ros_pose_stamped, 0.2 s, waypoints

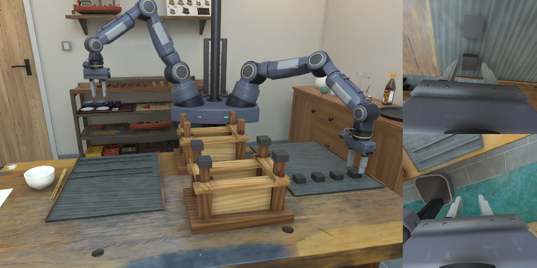R 248 -552 281, 0 0 -100, -1 -100 0, 40. L 531 557 52, 1 0 -100, -98 -21 -1, 56. Base. Camera 1590 -26 562, -94 -3 -34, -3 100 0
right_pose: {position: {x: 0.2483, y: -0.5523, z: 0.2812}, orientation: {x: -1.000, y: 0.003, z: -0.002, w: 0.000}}
right_gripper: {position: 0.0402}
left_pose: {position: {x: 0.5306, y: 0.5573, z: 0.0524}, orientation: {x: -0.778, y: 0.628, z: -0.002, w: 0.003}}
left_gripper: {position: 0.0562}
base: {forward: 0.0000, left: 0.0000, turn_left: 0.000}

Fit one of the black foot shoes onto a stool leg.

right_pose: {position: {x: 0.2482, y: -0.5533, z: 0.2806}, orientation: {x: -1.000, y: 0.000, z: 0.001, w: 0.000}}
left_pose: {position: {x: 0.5306, y: 0.5573, z: 0.0344}, orientation: {x: -0.779, y: 0.628, z: -0.002, w: 0.003}}
base: {forward: 0.0000, left: -0.0002, turn_left: 0.000}
